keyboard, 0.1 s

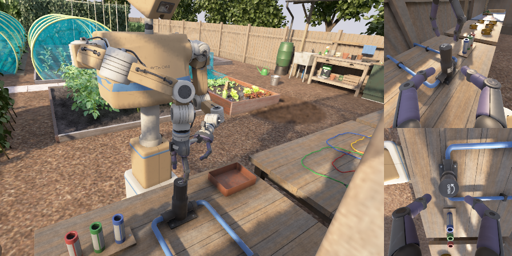R -17 506 657, 0 100 0, 46 0 -89, 67, tips 0 -42 146, 0 42 147. L 42 524 805, -37 34 -87, -92 0 39, 52, tips 0 35 146, 0 -34 147. Base. Camera 730, 3 44 90, 100 -6 0

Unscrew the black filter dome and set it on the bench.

R> d1 f15 w1 e6 j1 x1
